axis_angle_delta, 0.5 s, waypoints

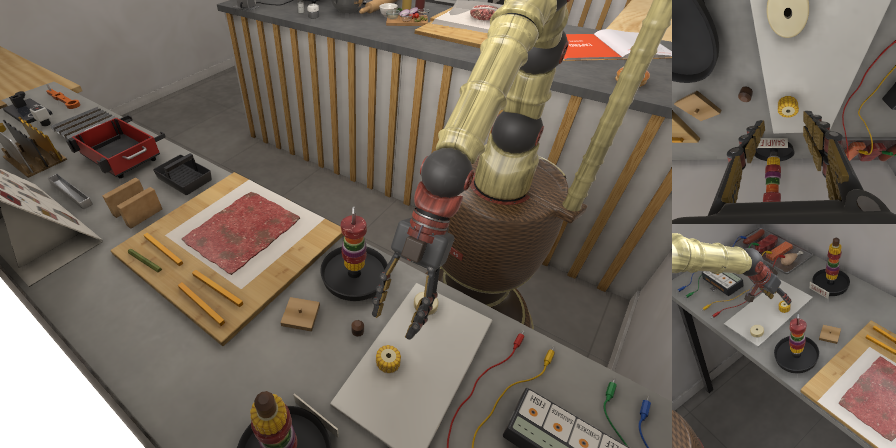R 680 199 111, 48 14 -87, -29 96 0, 63. Base. Camera 1024 493 759, -43 -59 -68, -78 62 -4

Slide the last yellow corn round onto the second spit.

position: 2.3 1.6 -3.2; rotation: 0.17 -0.43 0.89 1.9
base: 0.0 0.0 0.0
